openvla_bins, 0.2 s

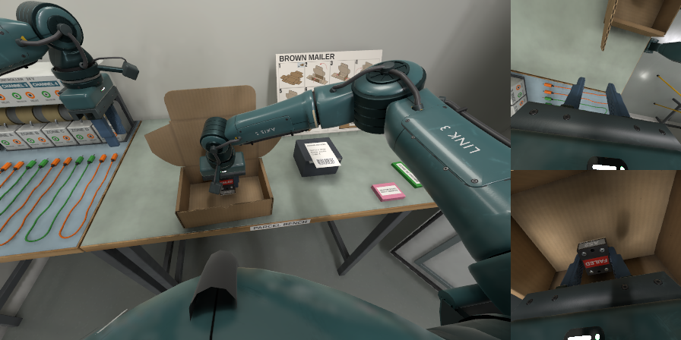R -86 43 585, -2 55 83, -98 14 -12, 45. L -328 -82 460, -1 71 71, 18 70 -69, 40. Base. Head -9 46. Camera 1330, 0 -70 -72

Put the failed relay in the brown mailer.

128 132 133 128 128 128 96 128 128 128 128 128 128 93 128 128 128 128 128
